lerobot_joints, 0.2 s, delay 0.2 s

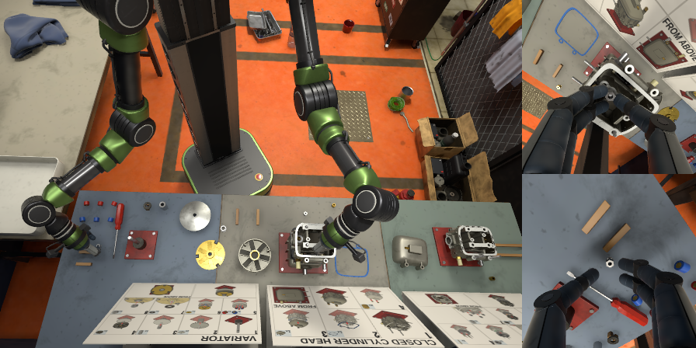R joints 67 11 82 40 -90 95, 324 -618 50, 0 0 -100, -94 -33 0, 25, tips 0 -22 145, 12 20 147, -12 20 147. L joints -12 44 63 37 -92 114, 702 17 250, 1 1 -100, 10 -100 -1, 5, tips 0 14 146, 12 -10 147, -12 -6 147. Torso joints 712. Base. Camera 740 -253 1080, -34 23 -91, 48 88 4
{"right_j1.pos": 67.4, "right_j2.pos": 11.2, "right_j3.pos": 82.0, "right_j4.pos": 40.1, "right_j5.pos": -90.2, "right_j6.pos": 94.6, "right_grip.pos": 20, "right_thumb_x.pos": 0.0, "right_thumb_y.pos": -21.8, "right_thumb_z.pos": 145.5, "right_index_x.pos": 11.5, "right_index_y.pos": 20.5, "right_index_z.pos": 146.6, "right_middle_x.pos": -11.5, "right_middle_y.pos": 20.4, "right_middle_z.pos": 146.7, "left_j1.pos": -12.3, "left_j2.pos": 43.9, "left_j3.pos": 63.3, "left_j4.pos": 37.3, "left_j5.pos": -92.0, "left_j6.pos": 114.1, "left_grip.pos": 4, "left_thumb_x.pos": 0.0, "left_thumb_y.pos": 14.1, "left_thumb_z.pos": 145.8, "left_index_x.pos": 11.5, "left_index_y.pos": -9.9, "left_index_z.pos": 146.9, "left_middle_x.pos": -11.5, "left_middle_y.pos": -6.4, "left_middle_z.pos": 146.7, "t1.pos": 711.7, "forward.pos": 0.0, "left.pos": 0.0, "turn_left.pos": 0.0}

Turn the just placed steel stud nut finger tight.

{"right_j1.pos": 67.4, "right_j2.pos": 11.2, "right_j3.pos": 82.1, "right_j4.pos": 40.1, "right_j5.pos": -90.2, "right_j6.pos": 94.7, "right_grip.pos": 21, "right_thumb_x.pos": 0.0, "right_thumb_y.pos": -22.0, "right_thumb_z.pos": 146.1, "right_index_x.pos": 11.5, "right_index_y.pos": 20.8, "right_index_z.pos": 146.7, "right_middle_x.pos": -11.5, "right_middle_y.pos": 20.8, "right_middle_z.pos": 146.8, "left_j1.pos": -11.7, "left_j2.pos": 47.7, "left_j3.pos": 56.3, "left_j4.pos": 40.5, "left_j5.pos": -98.9, "left_j6.pos": 100.7, "left_grip.pos": 0, "left_thumb_x.pos": 0.0, "left_thumb_y.pos": -13.4, "left_thumb_z.pos": 130.3, "left_index_x.pos": 11.5, "left_index_y.pos": 14.5, "left_index_z.pos": 135.1, "left_middle_x.pos": -11.5, "left_middle_y.pos": 11.3, "left_middle_z.pos": 136.8, "t1.pos": 711.6, "forward.pos": -0.1, "left.pos": 0.0, "turn_left.pos": 0.0}
